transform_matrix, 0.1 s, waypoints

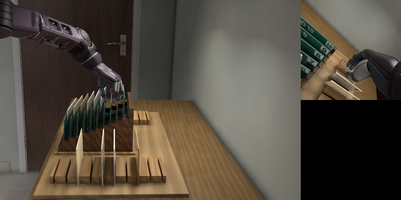R 558 -152 224, 1 -1 -100, 100 -1 1, 12, tips 12 27 104, 20 52 105, 5 52 105, -8 34 55, -18 33 50. Base. Camera 574 -1237 521, 10 96 -26, 100 -9 4
matrix: 0.013 1.000 0.008 0.558 1.000 -0.013 -0.009 -0.152 -0.009 0.008 -1.000 0.224; gripper: 0.012; thumb: 0.012 0.027 0.104; index: 0.020 0.052 0.105; middle: 0.005 0.052 0.105; ring: -0.008 0.034 0.055; little: -0.018 0.033 0.050
base: 0.000 0.000 0.000

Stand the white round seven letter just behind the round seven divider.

matrix: 0.033 0.999 0.023 0.570 0.999 -0.033 -0.019 -0.214 -0.018 0.024 -1.000 0.183; thumb: 0.012 0.026 0.104; index: 0.020 0.051 0.105; ring: -0.008 0.033 0.055
base: 0.000 0.001 0.000
